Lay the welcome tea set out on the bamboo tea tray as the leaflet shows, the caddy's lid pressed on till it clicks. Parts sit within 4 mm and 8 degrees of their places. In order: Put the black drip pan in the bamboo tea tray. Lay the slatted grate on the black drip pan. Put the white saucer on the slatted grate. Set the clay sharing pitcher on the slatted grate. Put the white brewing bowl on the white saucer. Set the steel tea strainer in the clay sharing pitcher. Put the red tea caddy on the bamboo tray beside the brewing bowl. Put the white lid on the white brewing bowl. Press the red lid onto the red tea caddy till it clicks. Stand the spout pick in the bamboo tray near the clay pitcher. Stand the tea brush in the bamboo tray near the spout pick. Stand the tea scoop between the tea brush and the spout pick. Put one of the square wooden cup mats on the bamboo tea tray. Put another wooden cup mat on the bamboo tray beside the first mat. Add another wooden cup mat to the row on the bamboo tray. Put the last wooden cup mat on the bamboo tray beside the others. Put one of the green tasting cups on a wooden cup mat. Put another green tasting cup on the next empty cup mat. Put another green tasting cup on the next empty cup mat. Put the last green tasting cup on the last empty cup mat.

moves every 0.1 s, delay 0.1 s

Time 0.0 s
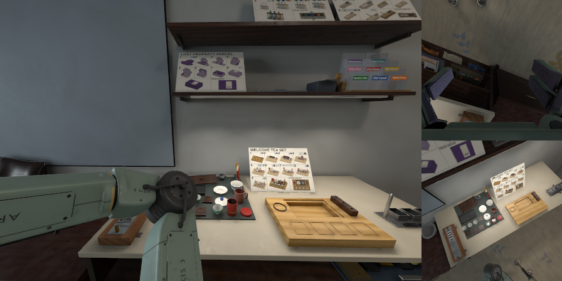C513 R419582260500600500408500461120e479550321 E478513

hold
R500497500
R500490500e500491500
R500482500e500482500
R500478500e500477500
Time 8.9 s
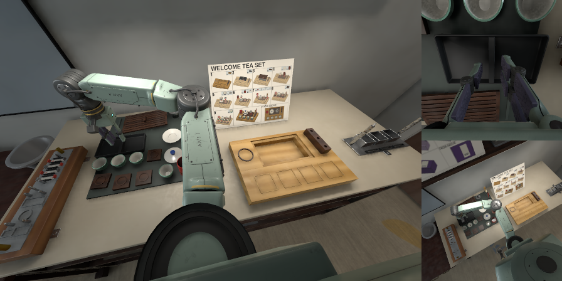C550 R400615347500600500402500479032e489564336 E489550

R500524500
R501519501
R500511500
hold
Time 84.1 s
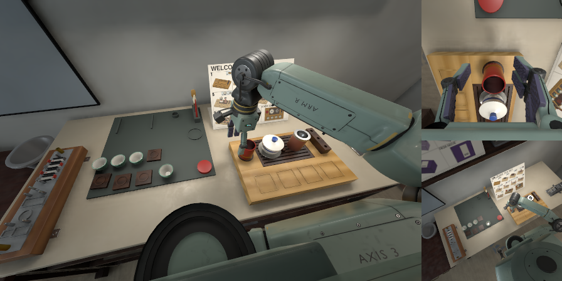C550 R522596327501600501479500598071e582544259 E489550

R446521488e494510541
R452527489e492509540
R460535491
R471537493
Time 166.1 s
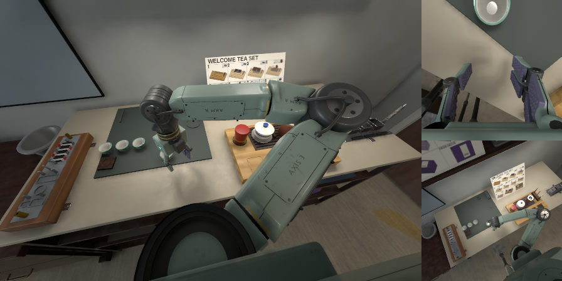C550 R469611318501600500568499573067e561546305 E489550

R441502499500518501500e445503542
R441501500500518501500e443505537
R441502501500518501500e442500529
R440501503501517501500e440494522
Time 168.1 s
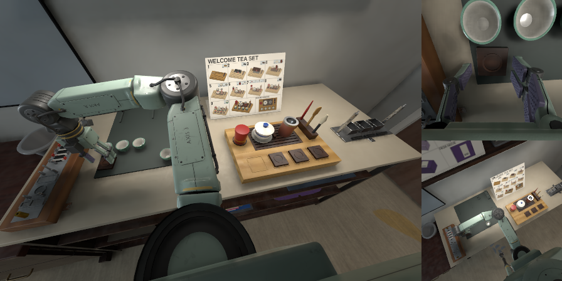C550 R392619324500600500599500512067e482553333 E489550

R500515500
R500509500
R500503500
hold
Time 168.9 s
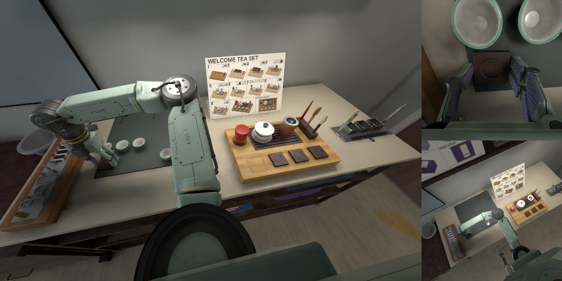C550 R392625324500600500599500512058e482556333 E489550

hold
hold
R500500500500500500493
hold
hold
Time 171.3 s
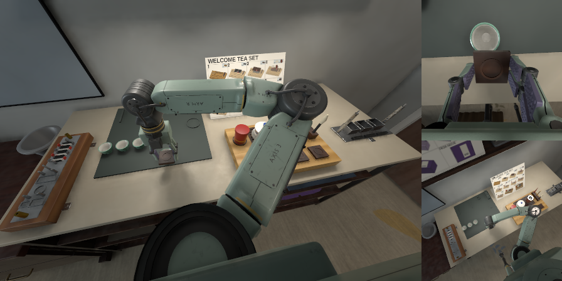C550 R462610323499600500599500516057e550550317 E489550

R560500498500499499500
R558500498500499500500
R559499499500499499500
R559499499499499499500e535520448
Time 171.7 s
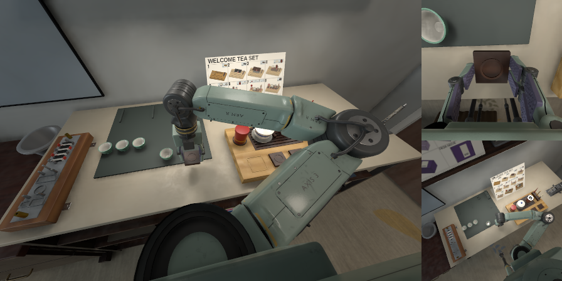C550 R486610322499600500599501517057e571556298 E489550

R559499499499499499500
R559500498e525509441
R559500498500499499500e518497439
R560499498e514498440
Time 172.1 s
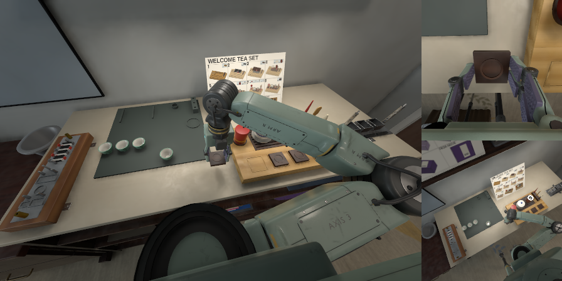C550 R511609322500600500598500518057e583563275 E489550

R559499499500499499500e508493444
R558500499e504495450
R555502499500499499500e502503460
R550505499e502511468
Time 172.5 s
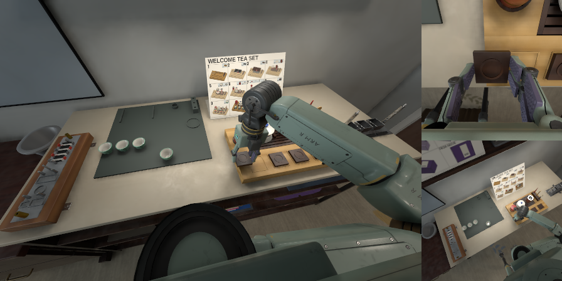C550 R534609321500600500598500520057e588561252 E489550

R536510499
R521512499
R508509500
hold
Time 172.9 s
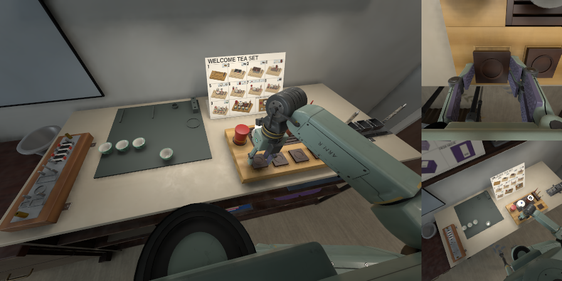C550 R547613321500600500598500520057e588565242 E489550

hold
hold
R499504501
R499507501
R499508501
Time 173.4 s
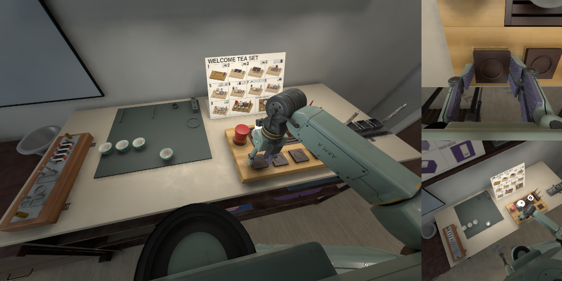C550 R548614321501600500598499520057e588566242 E489550

R500507500
R500504500
hold
hold
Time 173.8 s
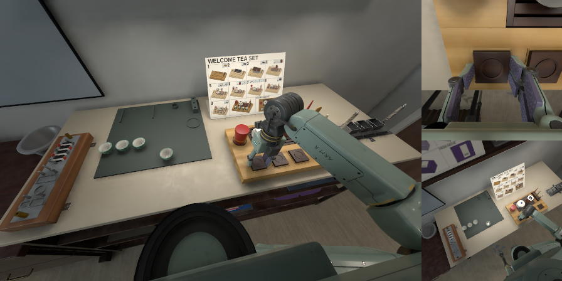C550 R547616321501600500598499520057e589567242 E489550

R500501500500500500510
hold
hold
hold
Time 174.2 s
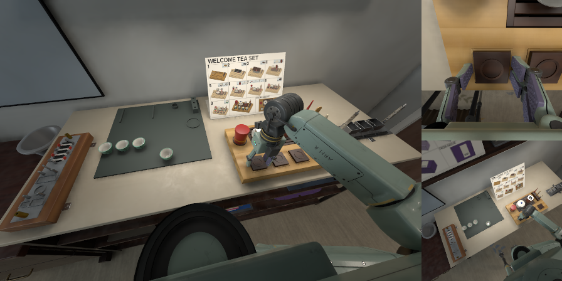C550 R547617321501600500598499520067e589567242 E489550

R500494500
R499484500
R490479502
R476482504
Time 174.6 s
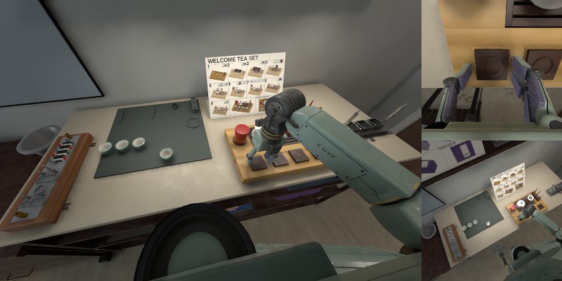C550 R547613321501600500598499520067e588566242 E489550

R461488506
R450494507
R443497507
R442499507
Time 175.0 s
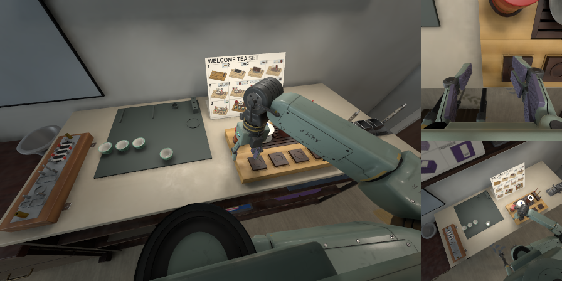C550 R530608324501600500598499520067e587559252 E489550

R441499508
R442500508
R441500508
R442499508
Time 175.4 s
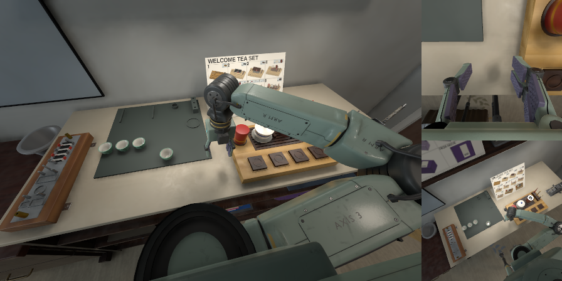C550 R506608327501600500598499520067e582552274 E489550

R442499508
R443500508
R442500508e462494550
R442499508e460509553
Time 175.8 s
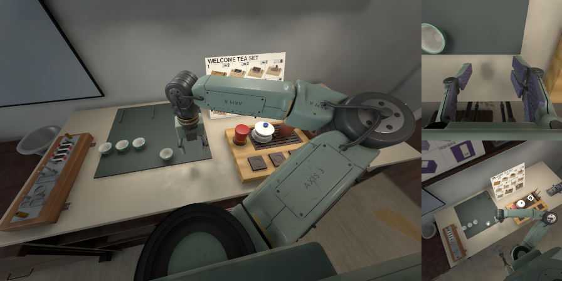C550 R482608329501600500598499520067e568545295 E489550

R443501508e458513550
R447504508e458505540
R458508506
R473511503
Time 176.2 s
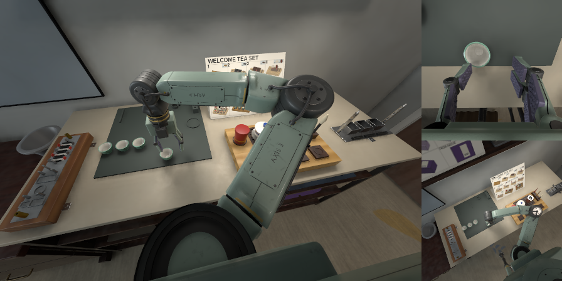C550 R460608332501600500598499520067e550547315 E489550

R486511502
hold
hold
hold
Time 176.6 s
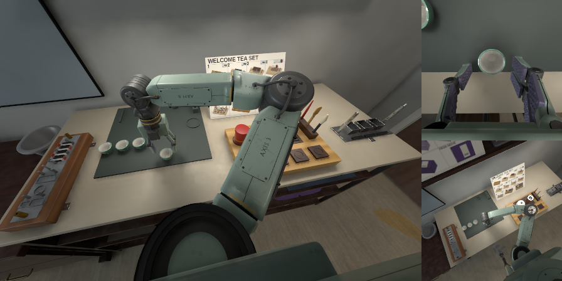C550 R455612333501600500598499520067e543548320 E489550

hold
R500507500500500501500
R500514500
R500518500
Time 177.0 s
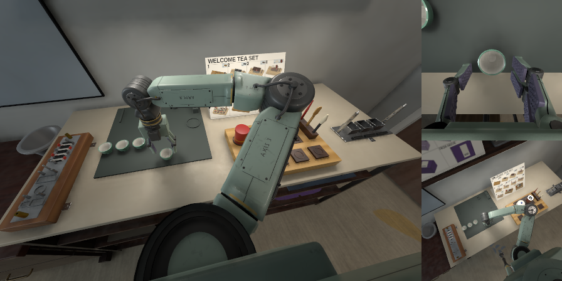C550 R455613333500600500598500520067e544548320 E489550

R500518500
R500515500
R501512500
R500506500
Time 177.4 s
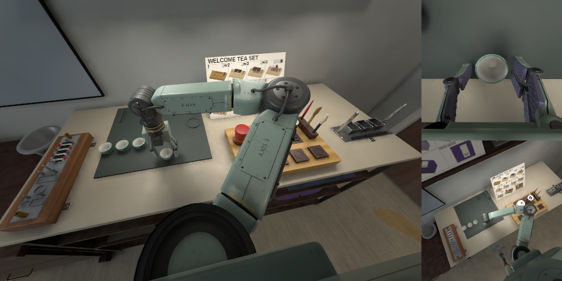C550 R455620333500600500598500520067e544551321 E489550

hold
hold
R500500500500499500479
hold
R500500500500500500500
